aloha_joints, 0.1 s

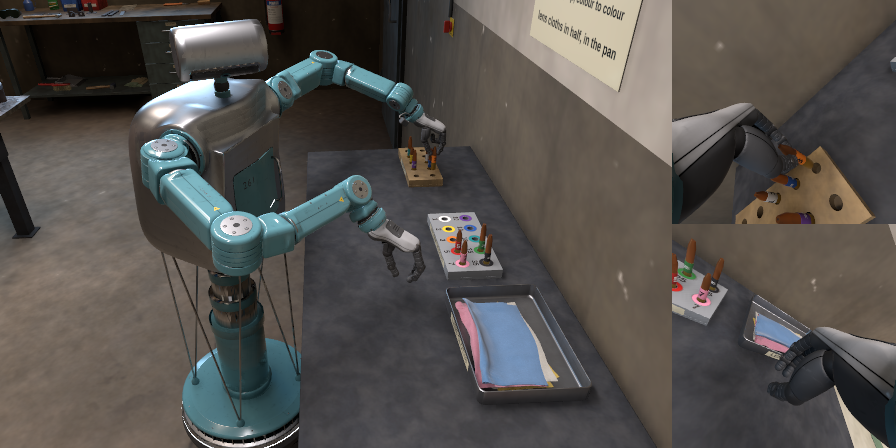R joints 85 33 -85 103 41 -77 73, 571 -115 122, 7 0 -100, 100 0 7, 20, tips 15 29 124, 21 64 125, 4 64 125. L joints 40 93 -47 100 59 -43 49, 468 573 115, 7 4 -100, -91 -41 -8, 2, tips 15 -35 124, 16 -58 125, 7 -45 63. Torso joints 313. Base. Camera 825 -1049 846, -35 78 -52, 92 39 -3
[0.692, 1.630, -0.818, 1.740, 1.032, -0.751, 0.854, 0.02, 0.015, -0.035, 0.124, 0.016, -0.058, 0.125, 0.007, -0.045, 0.063, 1.488, 0.575, -1.481, 1.791, 0.719, -1.345, 1.280, 0.21, 0.015, 0.029, 0.124, 0.021, 0.064, 0.125, 0.004, 0.064, 0.125, 0.313, 0.000, 0.000, 0.000]

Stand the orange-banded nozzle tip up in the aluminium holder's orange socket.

[0.713, 1.633, -0.790, 1.759, 1.053, -0.800, 0.838, 0.00, 0.016, -0.048, 0.119, 0.018, -0.045, 0.120, 0.007, -0.045, 0.063, 1.488, 0.576, -1.481, 1.792, 0.719, -1.345, 1.280, 0.21, 0.015, 0.029, 0.124, 0.021, 0.064, 0.125, 0.004, 0.064, 0.126, 0.313, 0.000, 0.000, 0.000]
